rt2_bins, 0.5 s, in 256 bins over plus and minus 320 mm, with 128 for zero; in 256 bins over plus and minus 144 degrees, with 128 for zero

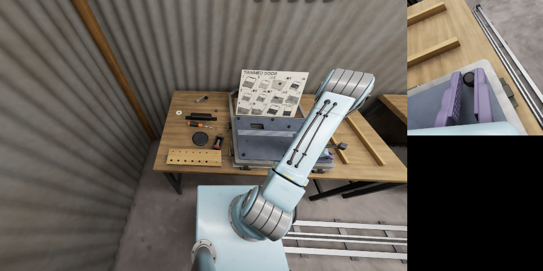R 320 -465 110, -27 -86 -43, -95 30 1, 16. Base. Head 0 55. Camera 12 184 740, 57 0 -82, 0 -100 0

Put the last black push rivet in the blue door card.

0 128 128 120 128 128 128 255 128 128 128 128 128
